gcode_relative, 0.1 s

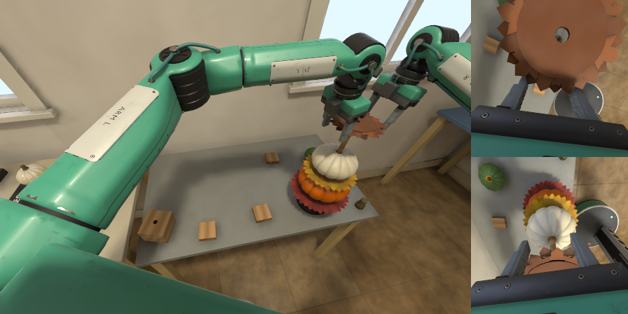R 717 -282 443, -10 14 -99, -83 -55 1, 65. L 636 -156 442, 10 -12 -99, -83 -56 -1, 65. Base. Camera 135 17 790, 67 17 -72, 24 -97 0

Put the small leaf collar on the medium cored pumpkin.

T1 G91 G1 X-0.6 Y0.7 Z-7.8 A0.0 B0.0 C0.0 S64.0
T2 G91 G1 X0.0 Y0.4 Z-7.8 A0.0 B0.0 C0.0 S64.1
